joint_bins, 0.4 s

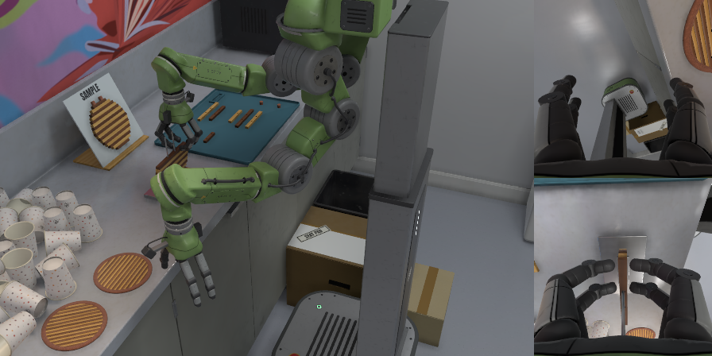R joints -37 17 60 33 125 141 -18, 500 113 108, 0 -1 -100, -100 0 0, 17, tips 18 -17 130, 18 16 130, -18 17 131, -18 -17 131. L joints 62 -27 71 69 120 148 -152, 251 518 43, 0 0 -100, 87 -50 0, 126, tips 18 74 147, 18 -74 147, -18 -74 147, -18 74 147. Torso joints 771. Base. Camera -308 1288 940, 34 -75 -56, -92 -40 -3

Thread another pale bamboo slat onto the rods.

137 112 149 128 120 138 111 36 128 128 128 128 128 128 128 128 128 128 128 128 128 127 128 128 128 128 128 255 128 128 128 128 128 128 128 128 128 128 128 128 128 128 128 128
